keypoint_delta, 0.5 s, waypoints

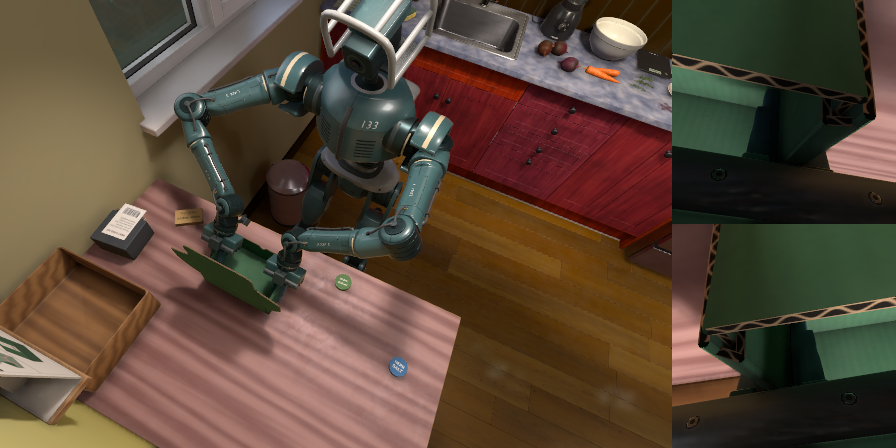R -278 1019 463, -27 85 -45, 90 5 -44, 12. L -82 1020 361, -24 85 -47, 89 0 -45, 9. Base. Camera 1047, 8 85 52, 100 -9 0

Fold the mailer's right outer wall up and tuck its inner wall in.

R495527501503500500494500503 L502509498500503505508504501 B500500500
